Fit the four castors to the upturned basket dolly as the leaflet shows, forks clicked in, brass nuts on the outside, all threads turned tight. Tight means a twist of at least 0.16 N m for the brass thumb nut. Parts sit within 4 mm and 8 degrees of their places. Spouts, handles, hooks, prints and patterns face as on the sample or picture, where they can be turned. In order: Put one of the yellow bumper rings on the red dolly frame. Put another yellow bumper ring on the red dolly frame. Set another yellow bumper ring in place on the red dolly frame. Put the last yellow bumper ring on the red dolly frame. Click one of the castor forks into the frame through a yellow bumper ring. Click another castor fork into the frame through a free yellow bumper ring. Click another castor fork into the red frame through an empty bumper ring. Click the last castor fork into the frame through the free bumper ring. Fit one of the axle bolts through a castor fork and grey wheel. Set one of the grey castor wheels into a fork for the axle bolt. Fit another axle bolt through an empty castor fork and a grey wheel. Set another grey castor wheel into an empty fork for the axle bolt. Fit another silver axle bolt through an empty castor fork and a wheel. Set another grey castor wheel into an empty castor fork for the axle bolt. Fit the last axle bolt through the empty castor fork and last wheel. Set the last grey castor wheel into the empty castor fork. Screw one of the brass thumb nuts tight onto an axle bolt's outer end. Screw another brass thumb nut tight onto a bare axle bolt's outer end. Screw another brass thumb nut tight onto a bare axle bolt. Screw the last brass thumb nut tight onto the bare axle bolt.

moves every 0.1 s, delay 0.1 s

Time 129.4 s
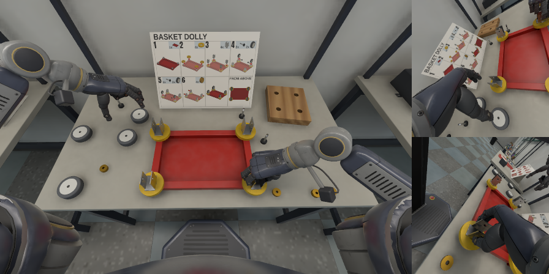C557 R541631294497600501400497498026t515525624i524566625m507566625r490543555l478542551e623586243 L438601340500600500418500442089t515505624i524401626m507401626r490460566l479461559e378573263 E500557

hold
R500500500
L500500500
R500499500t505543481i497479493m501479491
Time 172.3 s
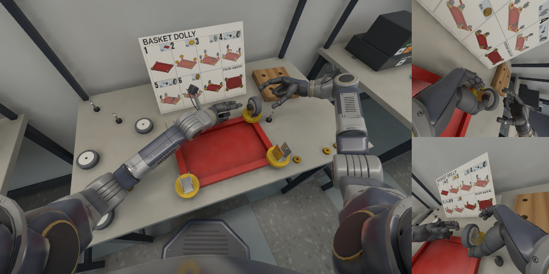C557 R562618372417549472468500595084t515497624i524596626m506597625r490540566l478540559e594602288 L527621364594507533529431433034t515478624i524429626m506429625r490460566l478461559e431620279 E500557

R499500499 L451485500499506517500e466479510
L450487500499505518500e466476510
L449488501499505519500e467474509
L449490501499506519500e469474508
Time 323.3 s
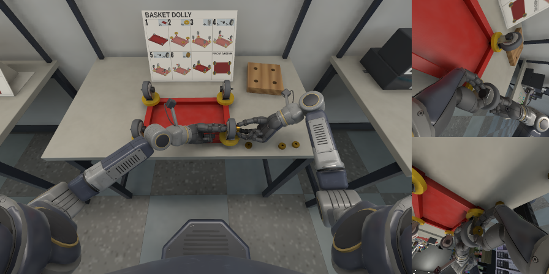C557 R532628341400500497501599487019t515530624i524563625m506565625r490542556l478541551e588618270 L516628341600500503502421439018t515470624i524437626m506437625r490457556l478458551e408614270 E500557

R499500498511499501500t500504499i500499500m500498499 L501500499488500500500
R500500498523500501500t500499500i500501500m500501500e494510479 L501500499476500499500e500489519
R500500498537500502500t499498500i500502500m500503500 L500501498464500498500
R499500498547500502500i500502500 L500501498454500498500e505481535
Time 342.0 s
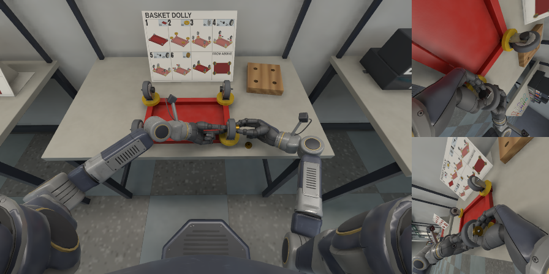C557 R532628341400499496496539592019t514529625i524562625m506564625r490540561l479540555e563631244 L516628341600501504502409458017t516470624i524439626m506437625r490460563l479461557e408611275 E500557

R500500499473500499500e523496510 Li497520492r500500497
R500500499467500499500t507532487r500501498l500501498 Lt502471488m500513494r500500497l500500498
R500500499466500498500 Lr500500497l500500498
R499500499466499498500
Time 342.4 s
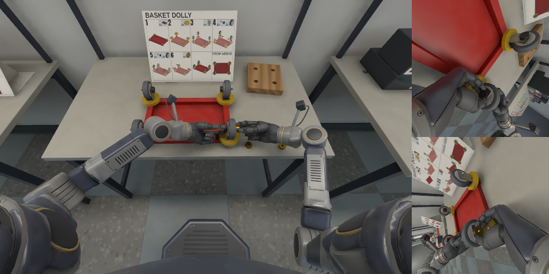C557 R532628341400499497497572570018t510530624i524561625m507565625r490540558l479540553e571630247 L516628341600501504502409458017t518470624i524439626m505438625r490460560l479460554e408611275 E500557

R500500498465499499500t510530487m499484493r499501499l500501499
R500500498465500499500 Lt497471488m501511495r500499498l500499498
R500500497467500499500t513530488l500501499e524483528
R500500498479500500500t514530488r500501499
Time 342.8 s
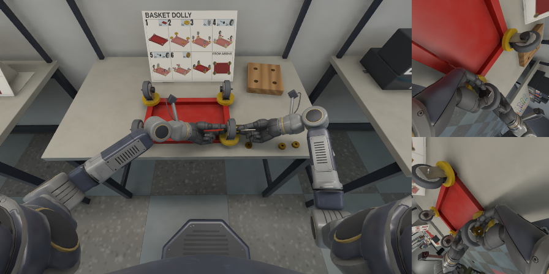C557 R532628341400500497499596526017t509531623i525561625m507565625r490541557l478542552e583624258 L516628341600501504502409458016t521470624i524439626m505439624r490460557l479460552e408611275 E500557

R500500498492499500500 Lt493472488i497518493r499499499l500499499
hold
hold
Rt514530487i496487495r500501499 Lt491473489r500498499
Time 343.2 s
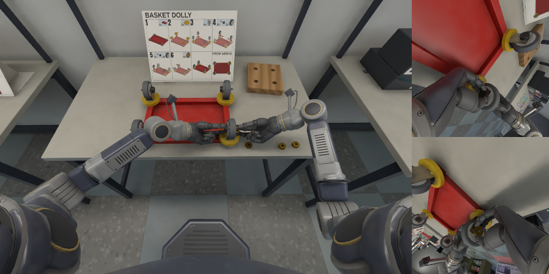C557 R532628341400500496500599514017t510531624i525561625m507565625r490542556l478542551e587621263 L516628341600500504502409458014t521469624i525441626m506438625r490459556l478458551e408611275 E500557

Rt510522493i497491497m499488496 Lt495481493i497511496m500509496r500499500
Rt503507499i499497499m500496499r499500500 Lt498494499i499503499m500503499
Rt500499500i500501500m500501500r500499500 Lt500501500i500499500m500499500r500501500
Rt500498500i500502500m500502500 Lt500502500i500498500m500498500r500501500
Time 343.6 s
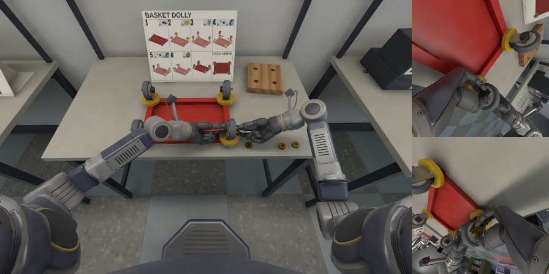C557 R532628341400500496500599514019t510529624i525562625m506565625r490542556l478542551e587621263 L516628341600501504502409458016t522470624i525440626m506438625r490458556l478458551e408611275 E500557

Rt500497500i500503500m500504500 Lt499503500i500496500m500497500
Rt501496500i500504500m500504500r500500501 Lt498504500i500495500m500496500r500500501l500500501
Rt503496500i499505500m500505500r500500503l500499501 Lt496505500i500490500m500494500r500500503l500501501
Rt504498500i499505500r500499503l501498505 Lt495503500i499490500r500501504l501502505
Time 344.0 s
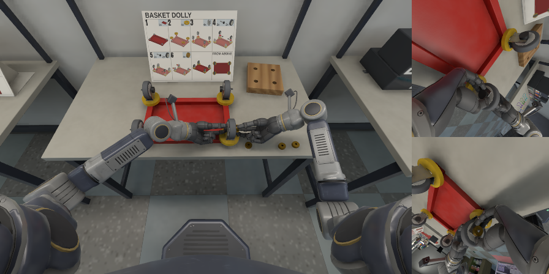C557 R532628341400500496499599514027t510526624i525566625m507569625r490542556l478542551e587621263 L516628341600500504502409458023t521473624i525437625m506433625r490459557l478458551e407611275 E500557

Ri499504500r500499506l500498504 Lt495501500i499491500m501499500r500501507l500501503
Rt502500500i499502500m500502500l501498506 Li498493500l501501506
R500500499503500500500 Lr500500504
R500500499516500501500i500499500r500500502l501500504 Lr500500502l501501504
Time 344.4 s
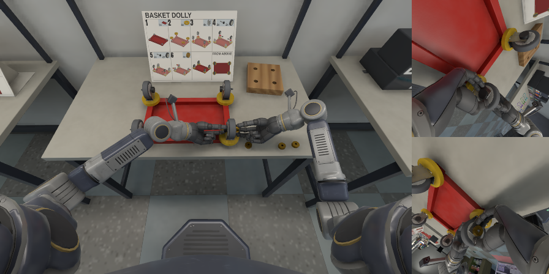C557 R532628341400500496499599514031t514524624i524570625m506571625r490541562l478539557e587621263 L516628341600500504502409458031t516475624i523428625m507431625r490460564l479460557e408611275 E500557

R499499499528500501500t501500500r500500502l500500502 Li500499501m500500501r500500502l500500502
R499499499533501501500m500502501r500500502 Li500500501l500500501
R500500499535501502500r500500502 Li500501501
R500500499535500502500i500499501 Lt499500500i501502500
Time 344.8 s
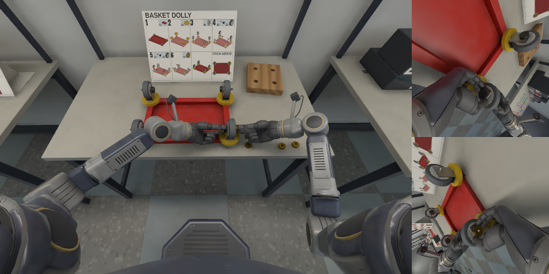C557 R532628341400500496498585553031t515524624i524569625m506571625r490540565l478539560e579626254 L516628341600501504502409458030t516475624i523428626m507432625r490460566l479461559e407611275 E500557

R499499500534500501500 Li501502500
R499499499534500501500 Li501503500
R499499499531500501500
R499500499518500501500 Li500503500
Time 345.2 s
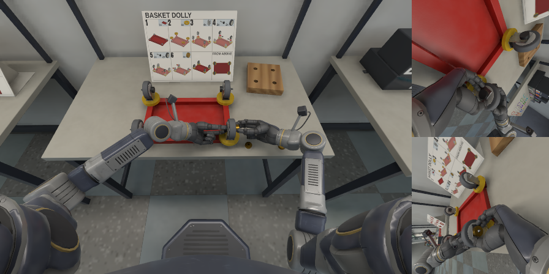C557 R532628341400500496497548587030t515524624i524568626m506571625r490540566l478539560e566631245 L516628341600501504502409458030t515475624i524429626m507432625r490460566l479461559e408611275 E500557

R500500499506500501500
Li500503500
R500499499500500500500m500502501 Li500504499
hold
